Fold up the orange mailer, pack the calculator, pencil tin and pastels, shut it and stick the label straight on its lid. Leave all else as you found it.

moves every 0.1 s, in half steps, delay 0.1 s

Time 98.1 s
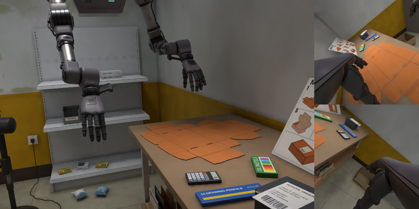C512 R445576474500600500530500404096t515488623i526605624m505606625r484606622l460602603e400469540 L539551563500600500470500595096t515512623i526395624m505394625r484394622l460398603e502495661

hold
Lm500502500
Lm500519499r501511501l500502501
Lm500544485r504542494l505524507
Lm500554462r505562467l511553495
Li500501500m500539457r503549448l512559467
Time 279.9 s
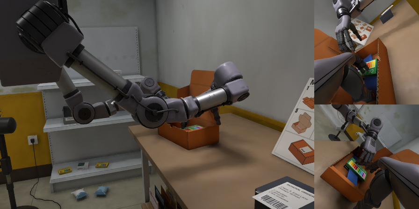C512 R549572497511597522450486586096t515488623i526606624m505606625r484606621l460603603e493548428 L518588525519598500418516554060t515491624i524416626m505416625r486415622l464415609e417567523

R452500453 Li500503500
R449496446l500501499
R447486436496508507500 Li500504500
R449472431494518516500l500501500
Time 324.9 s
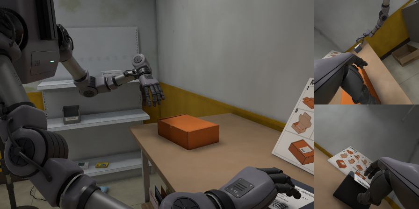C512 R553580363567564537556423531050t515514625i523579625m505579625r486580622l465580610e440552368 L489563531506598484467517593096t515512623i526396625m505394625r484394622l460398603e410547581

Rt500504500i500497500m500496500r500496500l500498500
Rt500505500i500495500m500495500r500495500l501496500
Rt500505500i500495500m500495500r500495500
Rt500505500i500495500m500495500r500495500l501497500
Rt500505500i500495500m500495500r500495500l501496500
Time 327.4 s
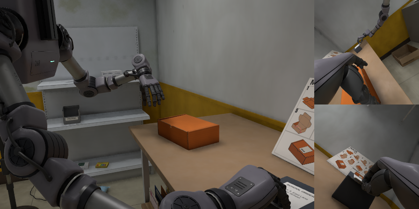C512 R553579363568564537555423531000t515541624i521552625m505553625r489551622l472549610e439552368 L489563531506598484467517593096t515512623i526396625m505394625r484394622l460398603e410547581

R504488501
R507480502
R510472506
R517460510
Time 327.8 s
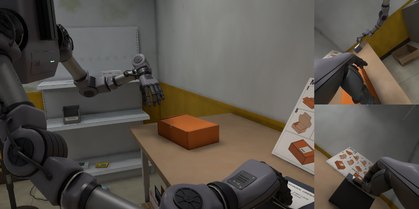C512 R555575364567564537556423531000t515542623i521552625m505552625r489548621l472549610e439551367 L489563531506598484467517593096t515512623i526396625m505394625r484394622l460398603e410547581

R527446515
R530430517
R517426508
R502424499t503516493i499489495
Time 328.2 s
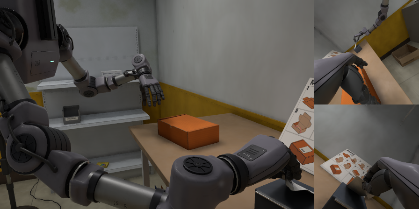C512 R559564367567564537556423531000t515542623i521552625m505553625r489545620l472549610e441550367 L489562531506598484467517593096t515512623i526396625m505394625r484394622l460398603e410547581

R495424497
R495430497
R498462499
hold
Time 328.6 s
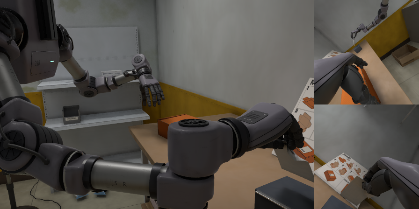C512 R559549366567564537556423531000t515542623i521552625m505553625r489545620l472549610e440547361 L489563531506598484467518593096t515512623i526396625m505394625r484394622l460398603e410547581

hold
hold
R500500500
hold
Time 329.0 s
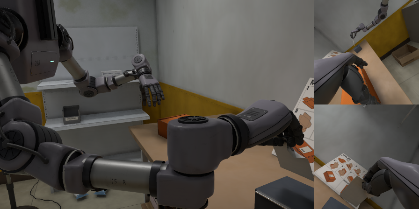C512 R559549366567564537556423531000t515542623i521552625m505553625r489545620l472549610e440547361 L489563531506598484467517593096t515512623i526396625m505394625r484394622l460398603e410547581

hold
hold
hold
Rt503515494m500493497
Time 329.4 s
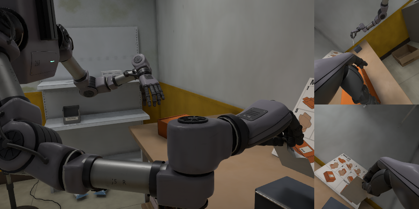C512 R559549366567564537556423531000t515542623i521552625m505553625r489545620l472549610e440547361 L488563531506598484467517593096t515512623i526396625m505394625r484394622l460398603e410547581

hold
hold
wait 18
Rt502514495i499488495m500493496
hold
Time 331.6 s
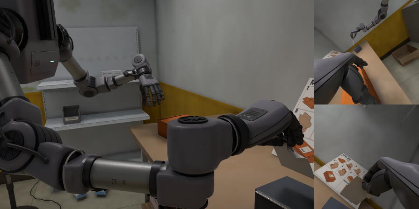C512 R559549366567564537556423531000t515542623i521552625m505552625r489545620l472549610e440547361 L488563531506598484467517593096t515512623i526396625m505394625r484394622l460398603e410547581

hold
hold
R485500542499504504500
R470498579498508507500
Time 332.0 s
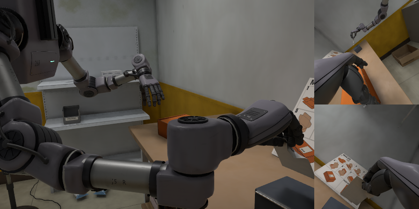C512 R559549366567564537556423531000t515542624i521552625m505552625r489545620l472549610e440547361 L488563531506598484467517593096t515512623i526396625m505394625r484394622l460398603e410547581

R466500586498508507500
R475500565497504505500
R485498544499502502500
R491498527499502502500
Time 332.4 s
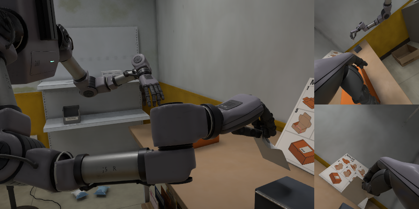C512 R552549382566568532561427530000t515542624i521552625m505552625r489545620l472549610e430553362 L488563531506598484467517593096t515512623i526396625m505394625r484394622l460398603e410547581

R494498516
hold
hold
hold
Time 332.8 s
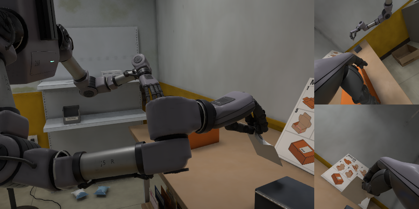C512 R551549385566569531562427529000t515542624i521552625m505552625r489545620l472549610e430553362 L488563531506598484467517593096t515512623i526396625m505394625r484394622l460398603e410547581

hold
hold
B500502501
B499508502
B498518503
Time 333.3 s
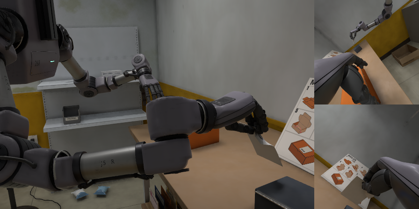C512 R551549386565569531562427530000t515542624i521552625m505552625r489545620l472549610e430553364 L488563531506598484467518593096t515512623i526396625m505394625r484394622l460398603e410547583

B496529505
B495539507
B493548509
B492554510
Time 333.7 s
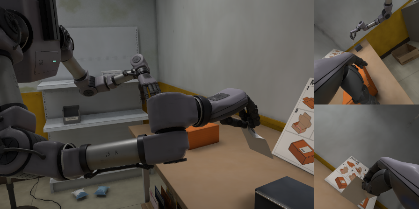C512 R551549401565569532562428531000t515542624i521552625m505552625r489545620l472549610e429553380 L485563546506598484466517592096t515512623i526396625m505394625r484394622l460398603e405547598

R499502502 B492560512
B491565512
B491568513
B490568513
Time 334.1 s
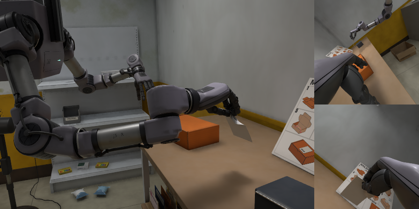C512 R549549429564569534561428533000t515542624i521552625m505552625r489545620l472549610e428553401 L479563571507598484463517591096t515512623i526396625m505394625r484394622l460398603e398547618

B490569513
B491566512
B492563512
B492558511
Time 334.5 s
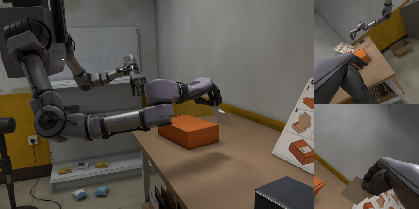C512 R544549468562569537559428535000t515542624i521552625m505552625r489545620l472549610e425553437 L469563607507598484459517590096t515512623i526396625m505394625r484394622l460398603e385547654

B493552510
B494543508
B495535507
B497524505
